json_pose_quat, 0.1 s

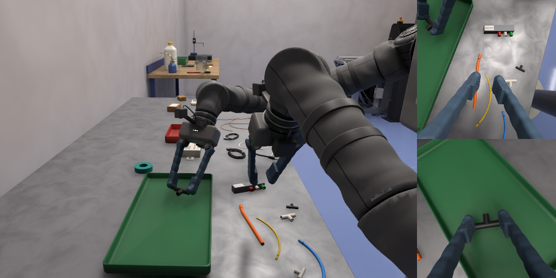R 644 -21 42, 24 57 -79, 92 -40 -1, 41. L 457 73 124, 13 -48 -87, -97 -25 0, 22. Camera 509 680 405, 10 -94 -32, -99 -10 0
{"right": {"position": [0.644, -0.021, 0.042], "rotation": [0.181, -0.791, -0.518, -0.270], "gripper": 0.041}, "left": {"position": [0.457, 0.073, 0.124], "rotation": [0.157, 0.765, -0.591, 0.204], "gripper": 0.022}}

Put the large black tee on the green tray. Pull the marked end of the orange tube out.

{"right": {"position": [0.650, -0.020, 0.026], "rotation": [0.176, -0.794, -0.514, -0.271], "gripper": 0.001}, "left": {"rotation": [0.158, 0.765, -0.591, 0.204]}}
